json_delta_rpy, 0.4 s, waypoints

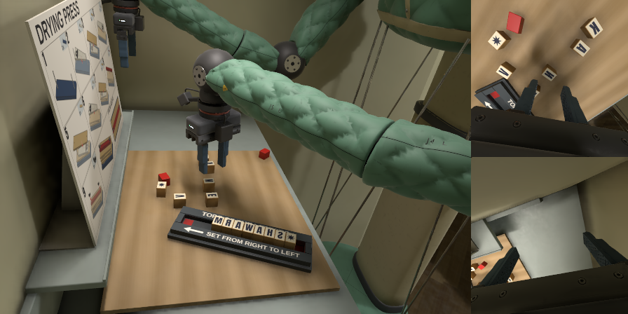R 852 -123 214, 0 0 -100, 0 -100 0, 110. L 613 227 87, -5 2 -100, -82 -57 3, 41. Camera 663 857 487, -13 -85 -51, -99 9 11

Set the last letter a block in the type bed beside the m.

{"right": {"position": {"x": -0.2, "y": 0.3, "z": 0.0}, "rotation": {"roll": 0.1, "pitch": -0.1, "yaw": 0.0}}, "left": {"position": {"x": 1.9, "y": -83.7, "z": -17.5}, "rotation": {"roll": -1.0, "pitch": -2.8, "yaw": -22.8}}}
